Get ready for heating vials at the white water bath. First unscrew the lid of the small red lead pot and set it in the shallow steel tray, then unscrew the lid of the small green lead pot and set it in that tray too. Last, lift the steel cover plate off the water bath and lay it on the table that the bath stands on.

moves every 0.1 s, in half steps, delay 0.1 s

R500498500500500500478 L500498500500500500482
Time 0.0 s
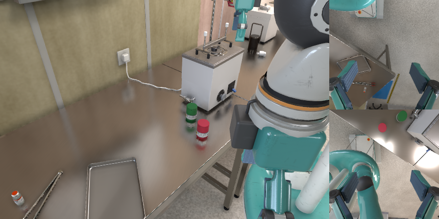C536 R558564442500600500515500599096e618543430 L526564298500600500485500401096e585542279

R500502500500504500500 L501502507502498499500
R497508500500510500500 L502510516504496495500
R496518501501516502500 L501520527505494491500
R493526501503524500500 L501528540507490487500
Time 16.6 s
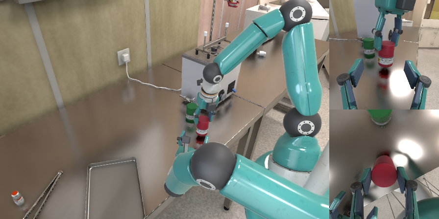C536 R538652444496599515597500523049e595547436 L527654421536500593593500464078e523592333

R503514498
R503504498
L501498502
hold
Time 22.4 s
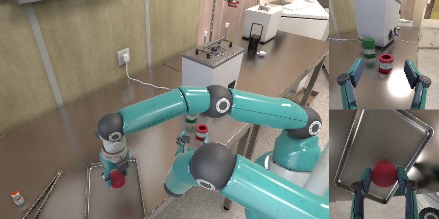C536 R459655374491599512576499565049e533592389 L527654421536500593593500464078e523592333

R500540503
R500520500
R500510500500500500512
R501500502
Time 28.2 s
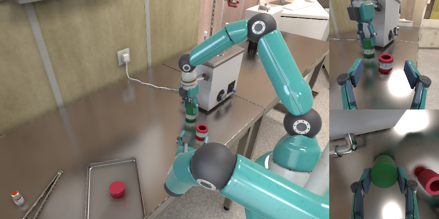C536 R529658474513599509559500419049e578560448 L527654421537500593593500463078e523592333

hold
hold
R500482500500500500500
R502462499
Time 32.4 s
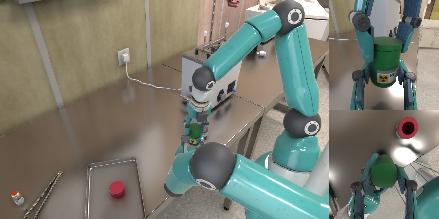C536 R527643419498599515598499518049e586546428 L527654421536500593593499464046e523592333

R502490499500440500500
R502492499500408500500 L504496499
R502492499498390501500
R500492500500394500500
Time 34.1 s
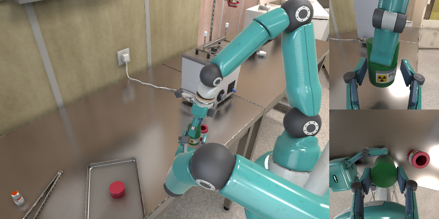C536 R527643420486599508547500588048e593545430 L527654421537500593593500463070e523592333

R518478549
R515478552500506500500
R510480545500518500500
R506484541501528502500
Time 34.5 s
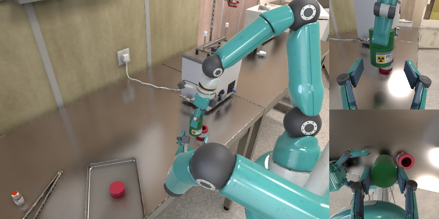C536 R530640431487599507550500587048e598544432 L527654421537500593593500463078e523592333

R503488543501532502500
R503488546500534500500
R501488547500536500500
R500490546501536502500
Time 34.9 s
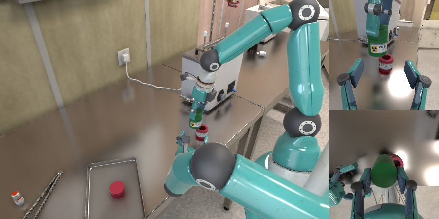C536 R530639441489599510570500572048e599545433 L527654421537500593593500463078e523592333

R501490544501536502500
R501490544500536500500
R500490546502536499500
R499490544503536500500
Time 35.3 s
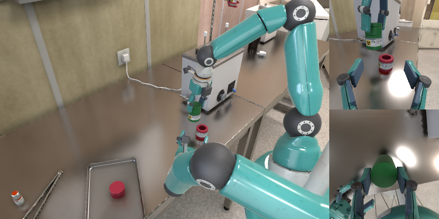C536 R530639451492599513587500550048e598546435 L527654421537500593593500463078e523592333

R499488544501536502500
R501488544501536502500
R501490544500536500500
R500492543500534500500
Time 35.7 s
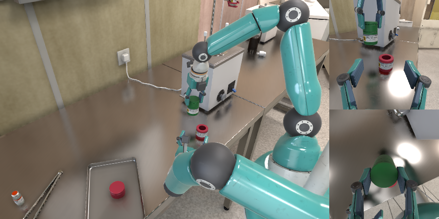C536 R530639460496599515596500528048e595547437 L527654421537500593593500463078e523592333

R499494541501534502500
R501502540501534502500
R500514536501532502500
R501534527502522499500
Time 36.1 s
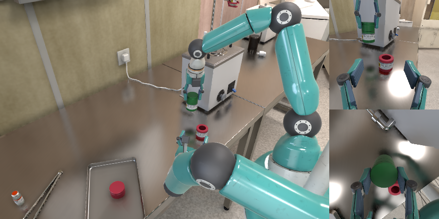C536 R530641470500599515600500499048e591550440 L527654421537500593593500463078e523592333

R501554514
R502558503500502500500
R504544499
R503526498
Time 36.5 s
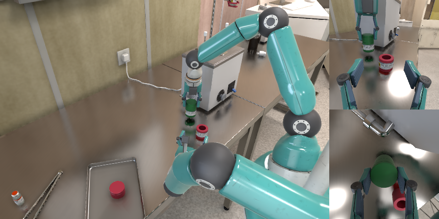C536 R529654474502599515600500491048e585554445 L527654421537500593593500463078e523592333

R500516497
R502508496
hold
hold
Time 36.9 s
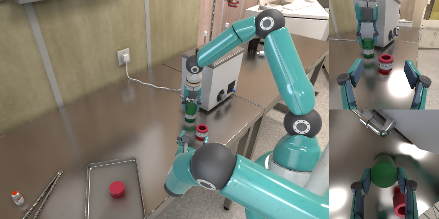C536 R529657474501599516600500491048e583556446 L527654421537500593593500463078e523592333

R503504498500468500500
R503502498500436500500
R503502498500424500500
R502504499500422500500
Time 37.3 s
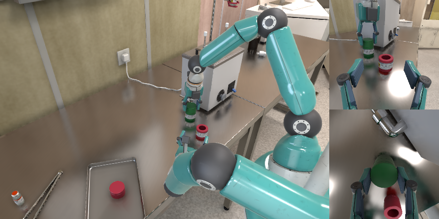C536 R530657474497599516598500521048e585555446 L527654421537500593593500463078e523592333

R500504497500422500500
R500504497499422498500
R502504499499422498500
R503504498499422498500
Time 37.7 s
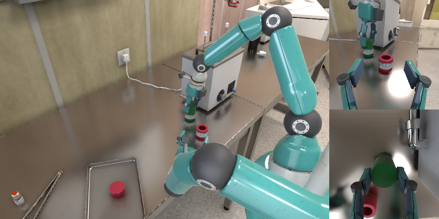C536 R530657474488599511571500571048e588554446 L527654421537500593593500463078e523592333

R503504498499422498500
R503502498499428498500
R502494496500454500500
R502482496
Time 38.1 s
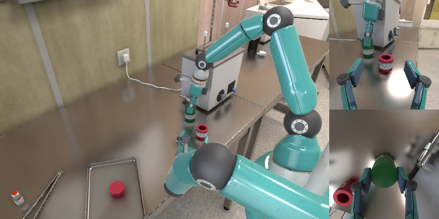C536 R530657474484599504525500597048e589554447 L527654421537500593593500463078e523592333

R503466498
R502456499
R502462499500500500500
R500476500
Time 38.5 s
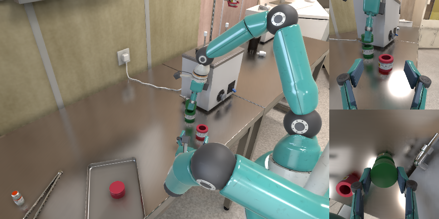C536 R530652474484599504522500598048e592553446 L527654421537500593593500463078e523592333

R500488500
hold
hold
R492494486500502500500 L499498488
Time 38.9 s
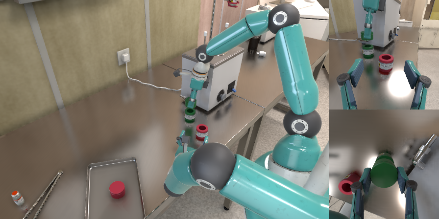C536 R530649474484599504522500598048e593552445 L527654421537500593593500463078e523592333

R478494472500504500500 L494498476
R459496451500508500500 L485496461
R445496436500510500500 L482496451
R436496423500512500500 L482498448
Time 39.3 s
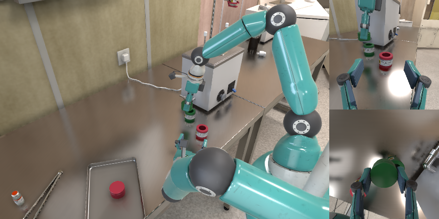C536 R523650466485599504527500596048e590552444 L525654415536500593593500464078e521592329

R431496417498514501500 L484498449
R429496415498514501500 L488498461
R429496418500514503500 L492498476
R429498418500514503500 L496498488
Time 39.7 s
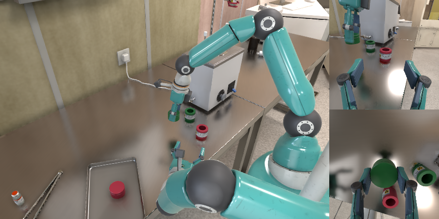C536 R507650448486599506536500593048e579554440 L521654405536500593593500464078e519591321

R431496417500514500500
R429496415500514500500
R429496415498512501500 L503496500
R431496417498512501500
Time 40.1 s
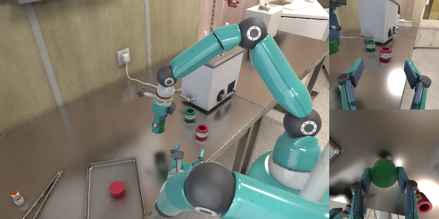C536 R493650433487599507545499589048e565558432 L521654404536500593593500463078e519591320

R431496417500514503500
R429496415500514503500
R429496415501514502500
R429496418500514500500
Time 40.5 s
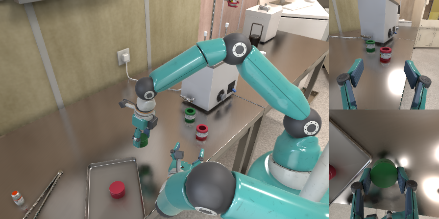C536 R475650412487599509555500584048e551566421 L521654404537500593593500463078e519591320

R429498418498514501500
R432504421500514503500
R438516427500512503500
R456540450500508503500
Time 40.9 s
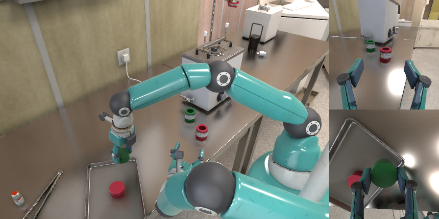C536 R460652395489599510563499577048e538581406 L521654404536500593593500464078e519591320

R478562474
R492558493
R498540501
R501518502
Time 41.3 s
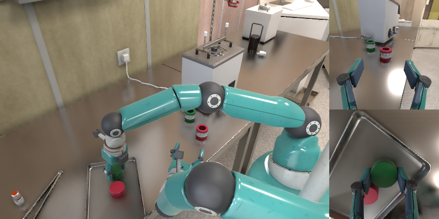C536 R455665390488599510565500576048e532594399 L521654404537500593593500463078e519591320

R501508502500500500512
hold
hold
hold
